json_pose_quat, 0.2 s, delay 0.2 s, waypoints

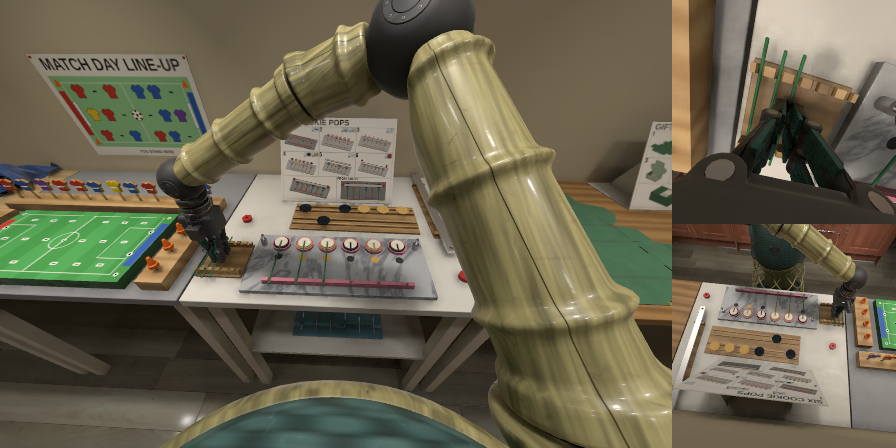R 540 344 35, 1 0 -100, -1 -100 0, 8. Camera 134 4 503, 75 3 -66, 4 -100 0
{"arm": {"position": [0.540, 0.344, 0.035], "rotation": [0.001, 1.000, -0.005, 0.003], "gripper": 0.008}}

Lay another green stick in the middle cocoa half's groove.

{"arm": {"rotation": [0.001, 1.000, 0.001, 0.001], "gripper": 0.000}}
